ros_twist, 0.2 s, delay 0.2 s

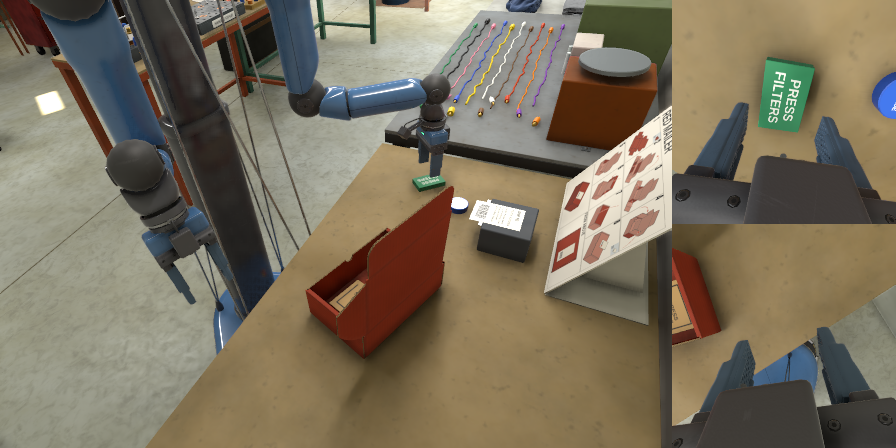R 353 -290 231, 34 0 -94, -16 -99 -6, 60. L 332 417 67, 0 -1 -100, 85 -52 1, 64. Base. Camera 860 -445 763, -55 50 -67, 73 68 -9

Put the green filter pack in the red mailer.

right_twist: {linear: {x: 0.000, y: 0.000, z: 0.000}, angular: {x: 0.00, y: 0.00, z: 0.00}}
right_gripper: {position: 0.060}
left_twist: {linear: {x: 0.000, y: 0.000, z: 0.000}, angular: {x: 0.00, y: 0.00, z: 0.00}}
left_gripper: {position: 0.064}
cmd_vel: {linear: {x: 0.000, y: 0.000}, angular: {z: 0.00}}
